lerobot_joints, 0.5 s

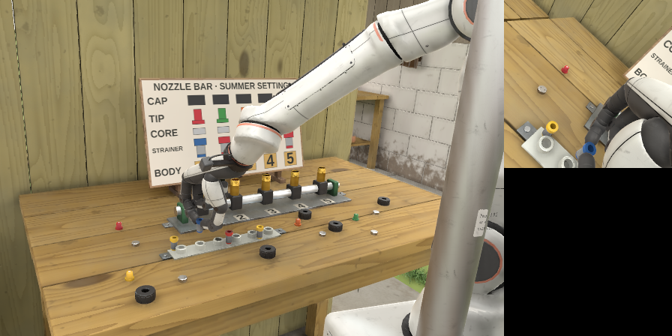R joints -45 1 128 -52 20 55, 460 364 54, 7 3 -100, 90 44 7, 2, tips 24 49 154, 26 83 156, 9 62 93, -14 58 83, -30 58 75. Torso joints 426. Base. Camera -432 534 467, 91 -29 -29, -29 -96 5
{"j1.pos": -45.4, "j2.pos": 0.6, "j3.pos": 127.8, "j4.pos": -52.0, "j5.pos": 20.1, "j6.pos": 55.2, "grip.pos": 2, "thumb_x.pos": 24.1, "thumb_y.pos": 48.7, "thumb_z.pos": 154.0, "index_x.pos": 25.5, "index_y.pos": 82.8, "index_z.pos": 156.2, "middle_x.pos": 9.0, "middle_y.pos": 61.6, "middle_z.pos": 92.6, "ring_x.pos": -13.8, "ring_y.pos": 57.8, "ring_z.pos": 82.7, "little_x.pos": -30.4, "little_y.pos": 57.9, "little_z.pos": 74.6, "t1.pos": 426.1, "forward.pos": 0.0, "left.pos": 0.0, "turn_left.pos": 0.0}

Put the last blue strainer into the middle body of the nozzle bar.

{"j1.pos": -30.2, "j2.pos": -2.1, "j3.pos": 123.9, "j4.pos": -9.2, "j5.pos": 20.0, "j6.pos": 0.2, "grip.pos": 0, "thumb_x.pos": 24.5, "thumb_y.pos": 54.5, "thumb_z.pos": 151.9, "index_x.pos": 26.5, "index_y.pos": 77.0, "index_z.pos": 153.4, "middle_x.pos": 9.1, "middle_y.pos": 63.6, "middle_z.pos": 90.0, "ring_x.pos": -14.5, "ring_y.pos": 60.7, "ring_z.pos": 79.8, "little_x.pos": -30.5, "little_y.pos": 59.1, "little_z.pos": 72.2, "t1.pos": 426.1, "forward.pos": 0.1, "left.pos": -0.1, "turn_left.pos": 0.0}
